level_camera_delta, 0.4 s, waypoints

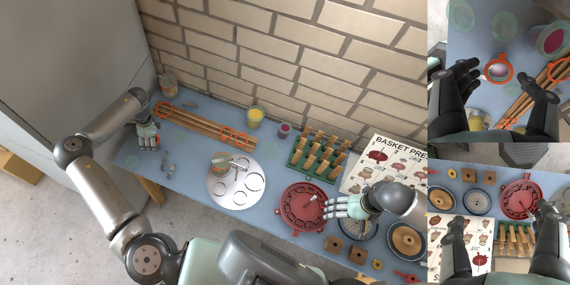R 421 1023 205, 0 100 -1, -97 0 24, 126, tips 0 -75 145, 23 74 147, 0 74 147, -23 74 147. L -270 1200 563, 0 100 -1, 9 1 100, 68, tips 0 44 145, 23 -42 146, 0 -42 146, -23 -43 147. Base. Camera 1291, -1 91 41, 100 1 0

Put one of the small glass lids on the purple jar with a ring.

L500480500500500500501t500501500i500499501m500500500r500500500 B500500500
